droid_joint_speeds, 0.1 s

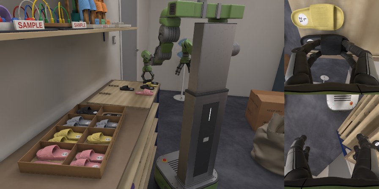R joints -9 -52 87 84 105 165 23, 356 -156 163, 0 0 -100, 0 100 0, 126, tips 18 -74 147, 18 74 147, -18 74 147, -18 -74 147. L joints -10 34 18 43 144 121 21, 614 85 49, -6 -8 -99, 61 78 -10, 52, tips 18 34 146, 18 -34 146, -18 -35 147, -18 35 147. Torso joints 767. Base. Camera -1002 865 575, 85 -38 -36, -40 -92 1

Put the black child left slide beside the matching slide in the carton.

[0.00, 0.00, 0.00, 0.00, 0.00, 0.00, 0.00, 0.00, 0.000, 0.000, 0.000, 0.000, 0.000, 0.000, 0.000, 0.000, 0.000, 0.000, 0.000, 0.000, 0.00, 0.00, 0.00, 0.00, 0.00, 0.00, 0.00, 0.72, 0.000, 0.000, 0.000, 0.000, 0.000, 0.000, 0.000, 0.000, 0.000, 0.000, 0.000, 0.000, 0.000, 0.000, 0.000, 0.00]
